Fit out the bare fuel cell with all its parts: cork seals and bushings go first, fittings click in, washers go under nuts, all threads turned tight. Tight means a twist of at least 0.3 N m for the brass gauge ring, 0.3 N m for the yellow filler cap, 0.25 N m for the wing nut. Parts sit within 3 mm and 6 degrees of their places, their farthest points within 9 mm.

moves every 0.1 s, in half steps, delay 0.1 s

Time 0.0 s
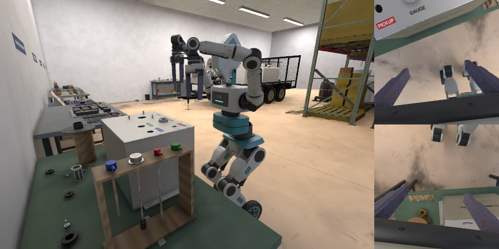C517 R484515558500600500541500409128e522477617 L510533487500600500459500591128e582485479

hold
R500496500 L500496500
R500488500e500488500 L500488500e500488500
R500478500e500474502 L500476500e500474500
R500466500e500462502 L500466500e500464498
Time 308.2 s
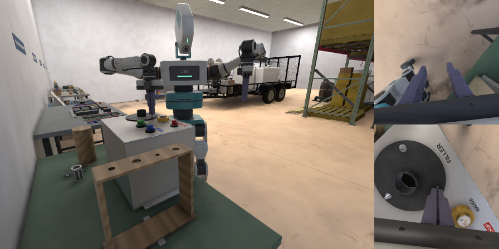C517 R453551475500600499599500485002e388488511 L578536485500600500478500402047e615468550

R500500500500546500500
R500500500500568500500
R500500500500584500500e500490502
R500500500500592500500
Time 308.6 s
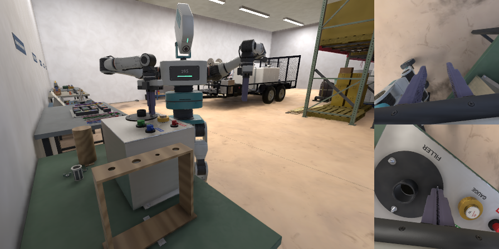C517 R453551475500600499581500442002e388487511 L578536485500600500478500402047e615468550

R500500500500594500500
R500500500500594500500
R500500500500592500500e500490502
R500500500500576500500
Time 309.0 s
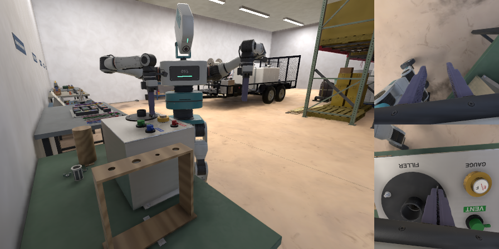C517 R453551475499600500524500403002e388485512 L578536485500600500478500402047e615468550

R500500500500558500500
R500500500500532500500
R500500500500512500500
hold
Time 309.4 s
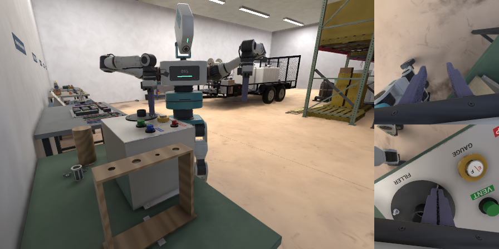C517 R453551475499600500498500400002e388485512 L578536485500600500478500402047e615468550

hold
R500500500500522500500
R500500500500542498500
R500500500500548498500
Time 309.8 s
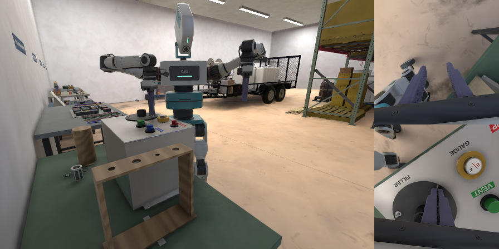C517 R453551475499600500484500401002e388485512 L578536485500600500478500402047e615468550

R500500500500546500500
R500500500500532500500
hold
hold
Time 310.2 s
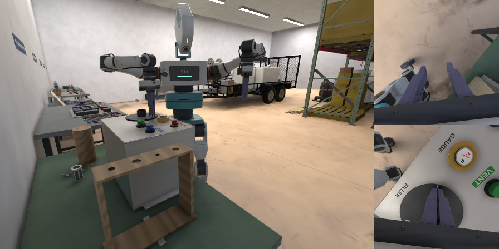C517 R453551475499600500464500407002e388485512 L578536485500600500478500402047e615468550

R500500500500504500524
hold
hold
hold
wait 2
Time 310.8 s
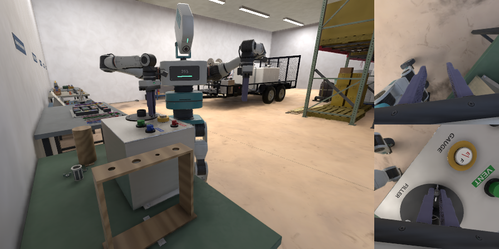C517 R453551475499600500463500407026e388485512 L578536485500600500478500402047e615468550

hold
hold
R500484500
R498466500
